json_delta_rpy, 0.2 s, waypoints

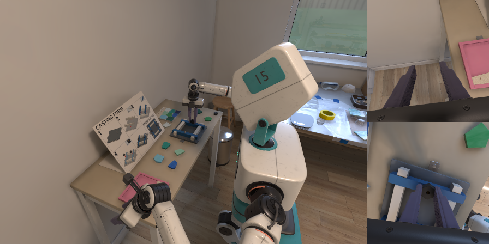R 454 -470 54, 0 0 -100, -100 -2 0, 24. L 514 315 158, 64 -9 -77, -14 -99 0, 50. Base. Camera 178 659 844, 24 -79 -57, -96 -29 0

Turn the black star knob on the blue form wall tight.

{"right": {"position": {"x": 0.8, "y": -1.7, "z": -0.9}, "rotation": {"roll": 0.0, "pitch": 0.0, "yaw": -27.5}, "grip": 0.00}, "left": {"position": {"x": 0.2, "y": -0.2, "z": -0.5}, "rotation": {"roll": 0.1, "pitch": 0.0, "yaw": 0.0}}}
